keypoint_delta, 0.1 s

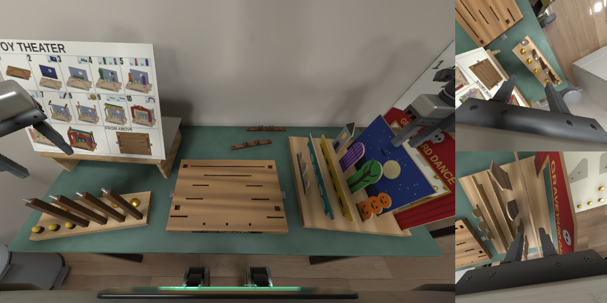R 456 322 283, 0 100 0, 100 0 -9, 32. L -330 245 175, 0 100 0, -71 0 -71, 60. Base. Head 0 52. Camera 530, 0 79 61, 100 0 0

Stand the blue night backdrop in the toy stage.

R500516501501500500501500500 L500500500 B500500500 E500500
